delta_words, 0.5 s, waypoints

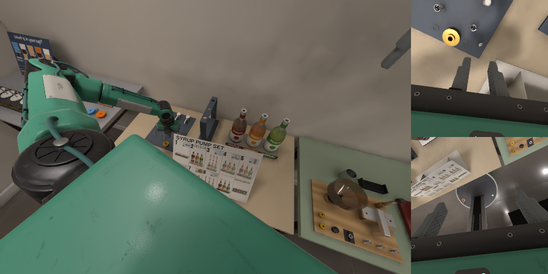R 352 121 207, 0 100 0, 82 0 -58, 110. L -194 704 506, 1 100 -1, 100 -1 -8, 28. Base. Head 35 54. Camera 831, 0 82 58, 100 0 0

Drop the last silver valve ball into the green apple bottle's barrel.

R right 0 tipaway 0 L left 2 down 39 near 1 ccw 1 B500500500
